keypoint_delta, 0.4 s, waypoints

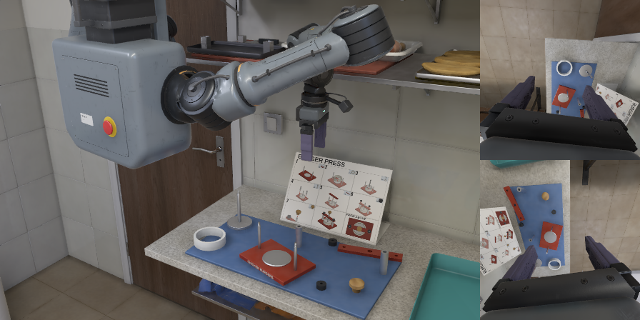R 181 479 1242, 0 100 0, -45 0 -89, 94. L -227 481 1566, 0 100 -1, 67 1 74, 94. Base. Camera 951, -1 38 93, 100 3 0

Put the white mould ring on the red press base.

R500597500 L500597500 B500500500
